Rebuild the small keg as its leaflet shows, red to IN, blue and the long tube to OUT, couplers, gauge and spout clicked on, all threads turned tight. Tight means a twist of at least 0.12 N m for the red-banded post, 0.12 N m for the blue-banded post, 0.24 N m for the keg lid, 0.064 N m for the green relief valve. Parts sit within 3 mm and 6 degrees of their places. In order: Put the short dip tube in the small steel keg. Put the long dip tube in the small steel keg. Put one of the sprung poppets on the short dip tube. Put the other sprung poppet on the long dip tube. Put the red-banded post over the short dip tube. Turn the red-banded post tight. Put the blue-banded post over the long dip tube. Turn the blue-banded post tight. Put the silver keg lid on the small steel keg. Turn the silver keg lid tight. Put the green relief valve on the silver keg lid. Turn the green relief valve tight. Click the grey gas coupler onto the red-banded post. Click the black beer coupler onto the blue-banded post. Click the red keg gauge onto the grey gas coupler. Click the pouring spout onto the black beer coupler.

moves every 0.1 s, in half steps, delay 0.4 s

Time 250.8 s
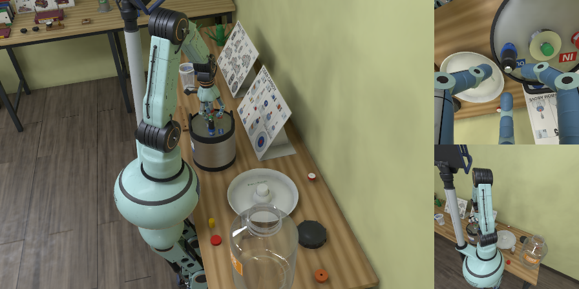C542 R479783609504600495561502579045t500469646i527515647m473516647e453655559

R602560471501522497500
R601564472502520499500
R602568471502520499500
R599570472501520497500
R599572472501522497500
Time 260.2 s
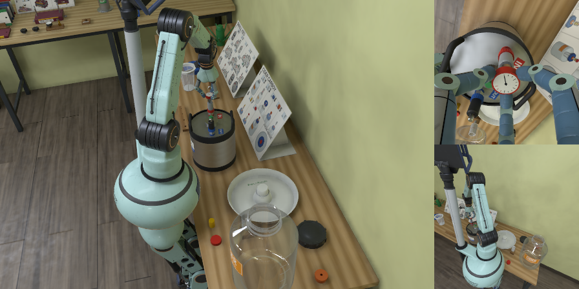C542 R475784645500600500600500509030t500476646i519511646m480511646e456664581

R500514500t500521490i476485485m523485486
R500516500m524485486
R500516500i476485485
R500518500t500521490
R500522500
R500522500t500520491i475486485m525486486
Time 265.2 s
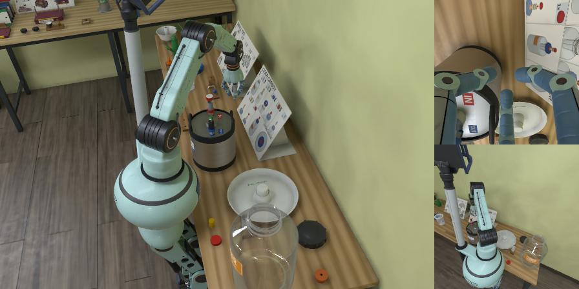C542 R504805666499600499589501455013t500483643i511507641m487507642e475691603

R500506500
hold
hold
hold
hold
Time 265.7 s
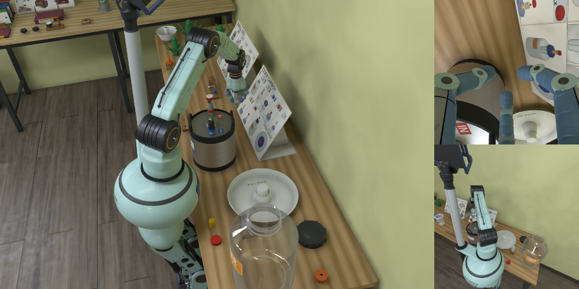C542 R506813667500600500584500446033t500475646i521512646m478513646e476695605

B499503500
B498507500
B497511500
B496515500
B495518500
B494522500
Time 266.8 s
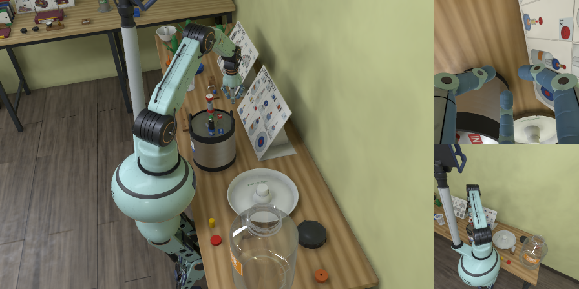C542 R499813679500600500584500446034t500475646i522512647m478513646e470695616

B491535500
B490537500
B490537500
B490538500
B490538500
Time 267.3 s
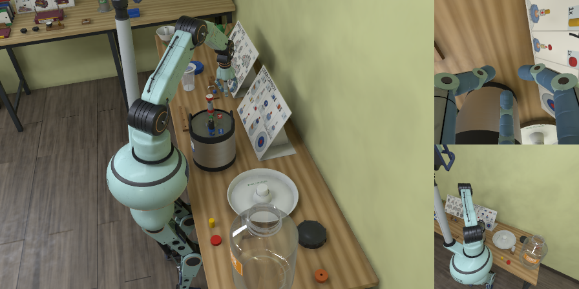C542 R492813694500600500584500446034t500475646i522512647m478513646e462695633

B490539500
B490538500
B490537499
B490536499
B491533500
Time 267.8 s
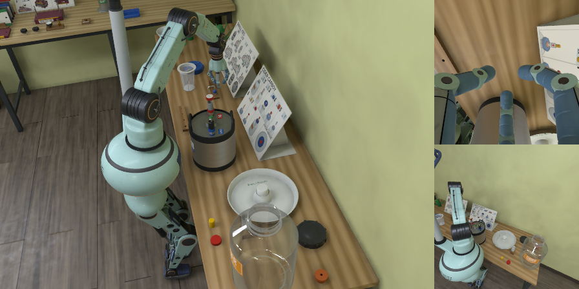C542 R481813715500600500584500446034t500475646i522512647m478513646e452695652

B492531500
B492530500
B493527500
B493524500
B494521500
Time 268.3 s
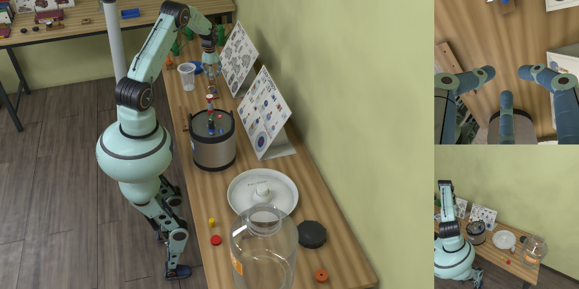C542 R473813731500600500584500446034t500475646i522512647m478513646e443695669

B495518500
B496515500
B497511500
B499507500
hold
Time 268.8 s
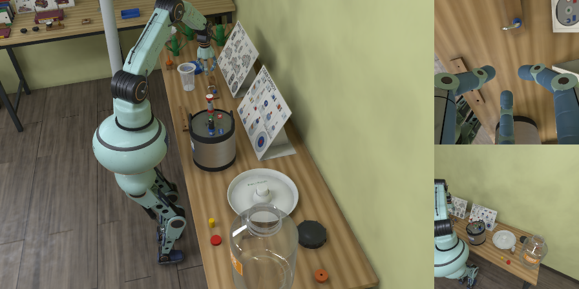C542 R467813743500600500584500446034t500475646i522512647m478513646e437695681

hold
hold
hold
hold
hold
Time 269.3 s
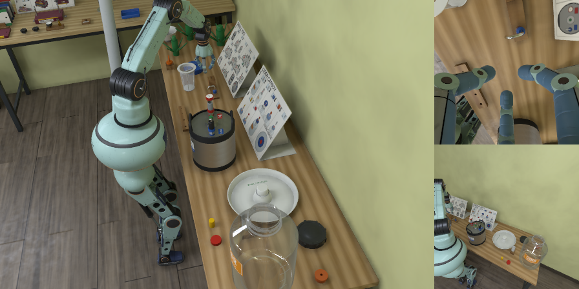C542 R466813745500600500584500446034t500475646i522512647m478513646e436695684

hold
R511526506500504500500
R521554515500508500500
R530576521500516500500
R533584524500522500500
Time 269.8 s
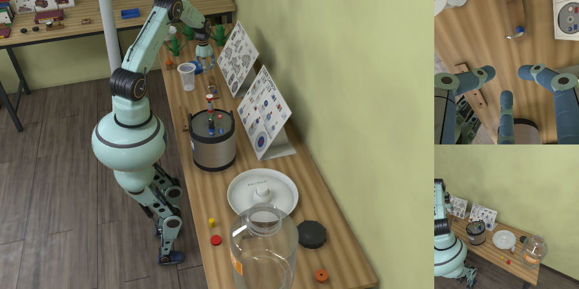C542 R466814746500600500584500446034t500475646i522512647m478513646e436695684

R530584521502524499500
R522574517502524499500
R515558511502520499500
R509542507502512499500
R503524503502506499500
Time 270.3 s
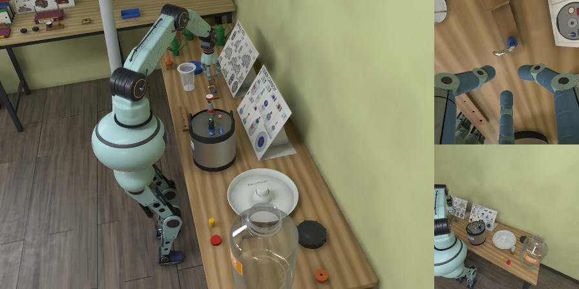C542 R473832750500600499575500434034t500475646i522512647m478513646e442714691

R500512500
hold
R500502500
hold
hold
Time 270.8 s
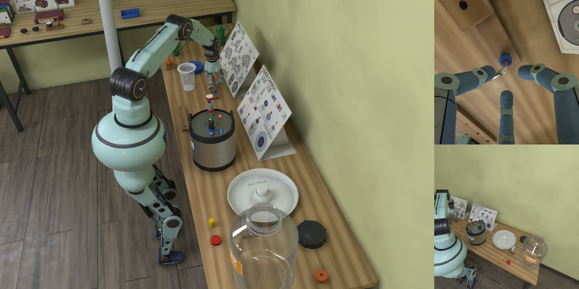C542 R475842752500600500567500426034t500475646i522512647m478513646e443724693

R500504506
R500510511
R500526506
R501540502
R500546500
R501544502
R500534500
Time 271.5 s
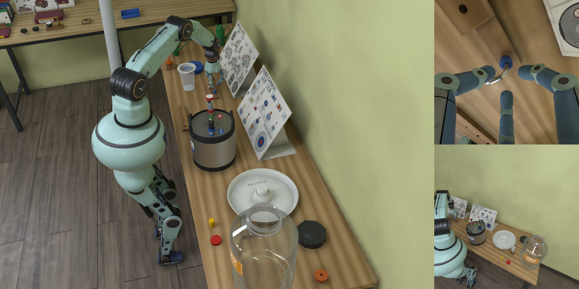C542 R475844753500600500568500426034t500475646i522512647m478513646e443727694

R500522500
R500512500
R500508500
hold
hold
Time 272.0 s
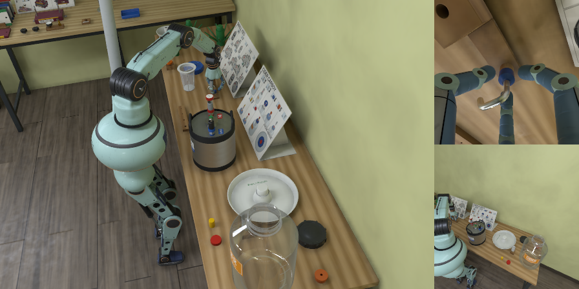C542 R475855753500600500568500426034t500475646i522512647m478513646e444736695

Rt500504500i496497500m504498500
hold
Rt500504500i495497500m504498500
Rt500504500i495498500m504498500
Rt500504500i495498500m504498500
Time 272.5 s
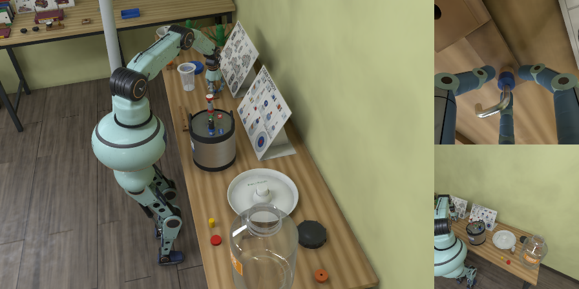C542 R475856754500600500568500426033t500476646i521512647m479512646e444737695

Rt500504500i495498500m504497500
Rt500504500i495497500m504497500
Rt500502499i496497498m503498498
Rt500506497i490494494m509495495
Rt500511494i484491490m515491491
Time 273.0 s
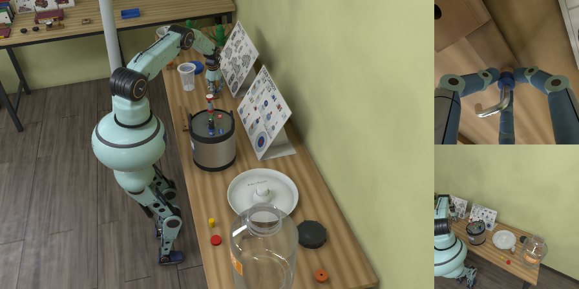C542 R475856754500600500568500426020t500482646i515509647m484509647e444737695

Rt500512494i484491490m516491491
Rm516492491
hold
hold
R500496500
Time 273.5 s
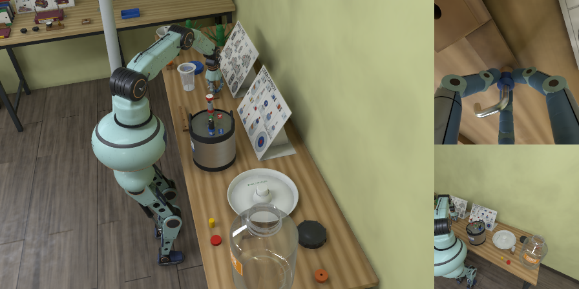C542 R475856754500600500568500426016t500483646i513508646m485508646e444737695

R500488500
R500480500
R499470498
R499454487
R500442472500502500500
R501434448
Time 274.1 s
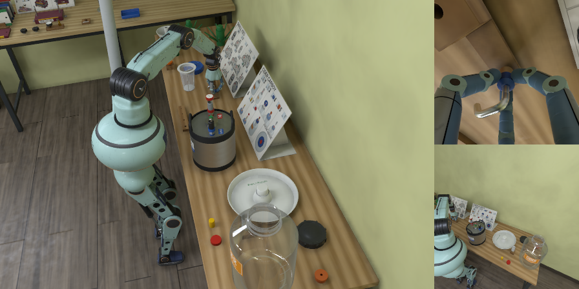C542 R475854753500600500568500426016t500483646i513508646m485508646e444735695

R500432429498502501500
R500428412498504501500
R502424400
R501424399498504501500
R502424394498504501500
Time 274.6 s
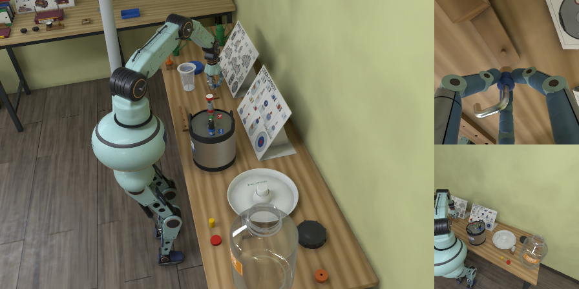C542 R475840745500600501567500426016t500483646i513507646m485508646e444714689

R500426395498504501500
R501426397
R501426397496504501500
R501426397496504501500
R502426394498504501500
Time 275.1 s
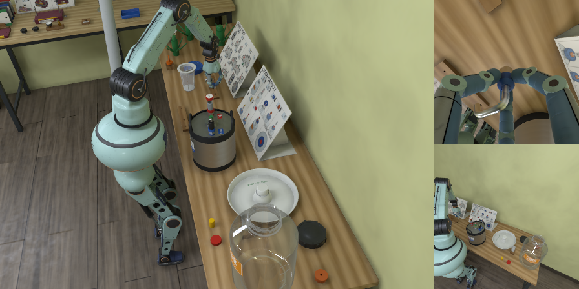C542 R476820718501600501564500423016t500483646i513507646m485508646e444686671

R501424392498504501500
R502424394498504501500
R502426396498504501500
R500426395497504503500
R501430392496504501500
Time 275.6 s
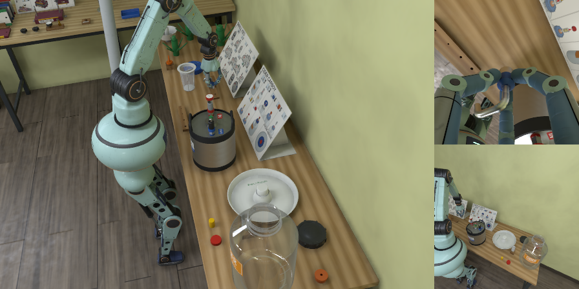C542 R476800690501600501562500421016t500483646i513507646m485508646e436666648

R501438388498504501500
R502450383498504501500
R501468377498504501500
R502486373496504501500
R504496374496504501500
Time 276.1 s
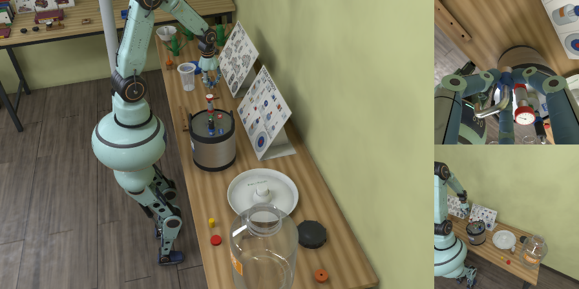C542 R476778658500600501559501419016t500483646i513507646m485508646e421654627

R504498374498504501500
R500504390497504499500
R501512414496504500500
R504518438
R504520460
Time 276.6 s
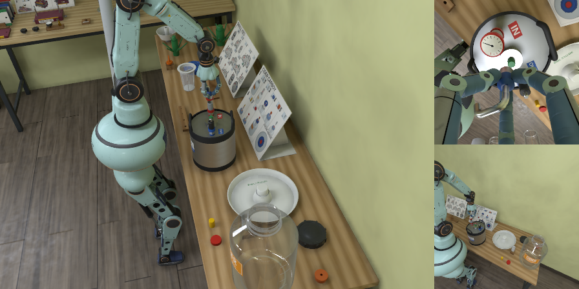C542 R476774628500600501556501417016t500483646i513507646m485508646e412652617

R503516480
R502512493
Rt500512494i485491491m516493492
hold
hold
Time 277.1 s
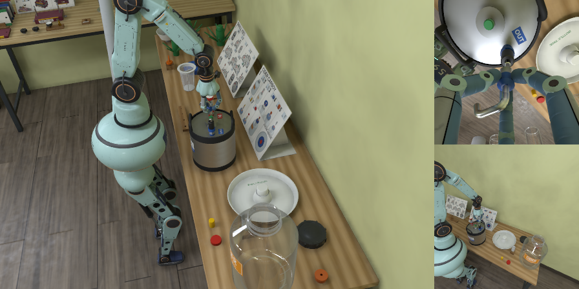C542 R476778610500600501554501416016t500483646i513507646m485508646e416652615

R499506503500498500500
R500514504500496500500
R501516504500496500500
R501516502
R499516503
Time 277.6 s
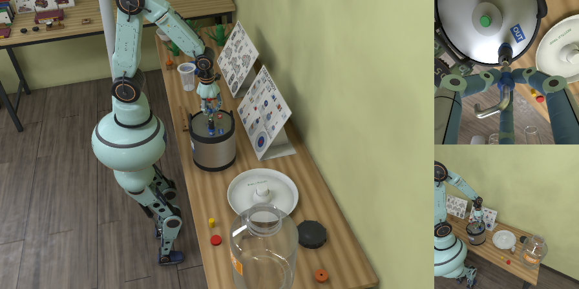C542 R476779610500600500554500416016t500484646i513507646m485508646e417652615

R500514500
R500512500
R500510500
R500510500
R500510500
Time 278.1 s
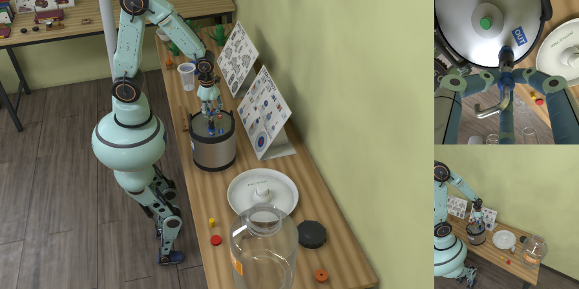C542 R476784610500600500556500417016t500484646i513507646m485508646e421654615

hold
hold
hold
R500506500t500517491i478487485m522489486
R500514500t500519490i476486483m525487484
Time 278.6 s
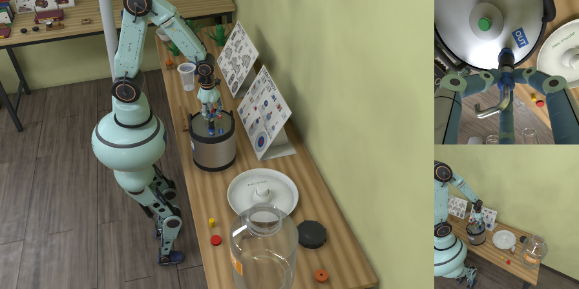C542 R476786610500600500556500417016t500484646i513507646m485508646e423654615

R500518500t500519489m525487483
R500518500
R500522500i476486483
R500524500t500518490i475486483m524486484
hold
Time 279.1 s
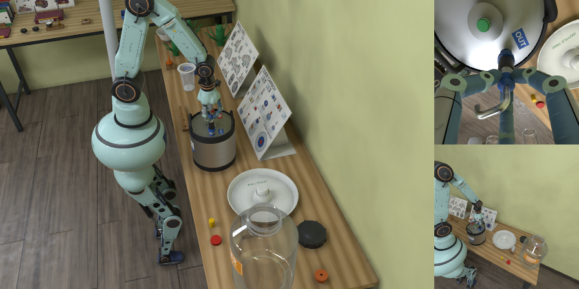C542 R476788610500600500556500417015t500484645i513507646m486508645e425655615

hold
R500512500
R500502500
R500498500
R500494500
R500494500
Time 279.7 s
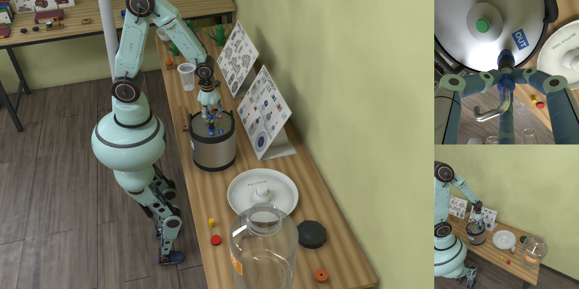C542 R476788610500600500556500417015t500484645i513507645m486508645e425655615

Rt500517491i477488485m522488486
Rt500519490i475486483m524486484
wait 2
R500498500
R500502500t500515493i481489488m519490489
Rt500505498i493496497m507496497
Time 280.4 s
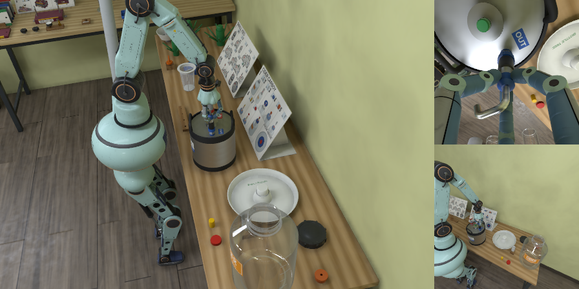C542 R476788610500600500556500417015t500484645i513507646m486508645e424655615

Rt500499500i501501500m499500500
Rt500497500i503502500m497502500
Rt500495500i504502500m496502500
Rt500493500i507505500m494504500
Rm496503501
Rt500497501
R498498501
R498490501
R500476500
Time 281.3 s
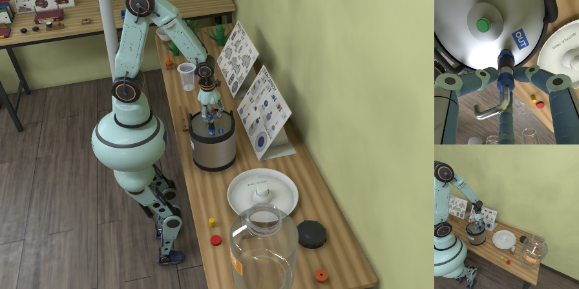C542 R476788610500600500556500417029t500477646i519510646m480511646e425655615

R499450498
R499428498
R498436501
R500462500
R502484499
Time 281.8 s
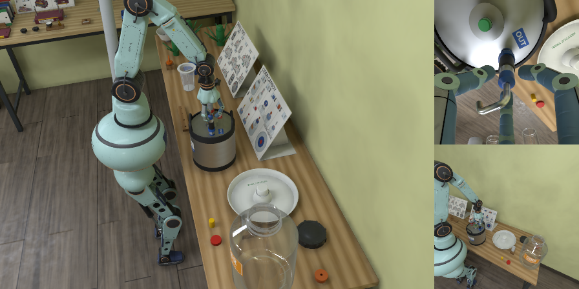C542 R476782610500600500556500417034t500475647i522513646m479512647e419653615

hold
hold
hold
hold
R501486502t500494500i505503500m494503500
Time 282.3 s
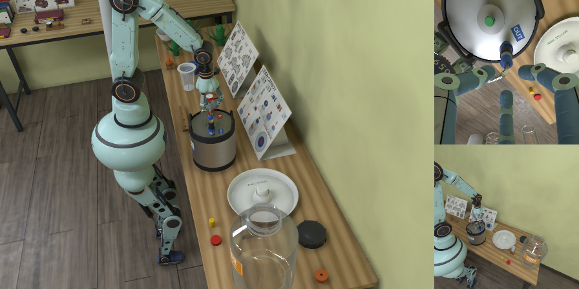C542 R476773610500600500556500417034t500475647i522513646m479512647e411651616

R501468502t500492500i507504500m493504500
R498450501
R497440499
R499444498
R500456500
R500470500
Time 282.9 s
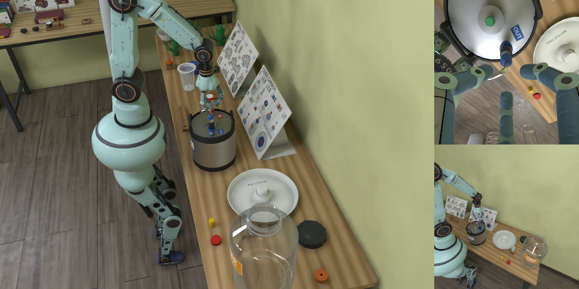C542 R476766611500600500556500417047t500468647i527516646m473515647e406651616

R500482500
R500492500
hold
hold
hold
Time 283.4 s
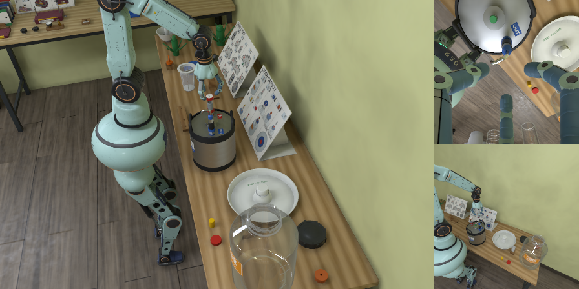C542 R476756610500600500556500417050t500467647i529517646m472516647e400650617

hold
hold
hold
hold
hold
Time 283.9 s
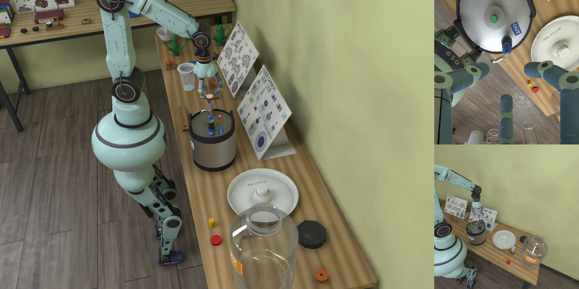C542 R476755610500600500556500417050t500467647i529517646m472516647e400650617

hold
hold
hold
hold
hold
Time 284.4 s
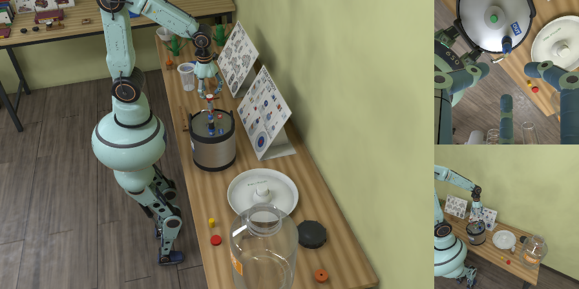C542 R476755610500600500556500417050t500467647i529517646m472516647e400650617

done
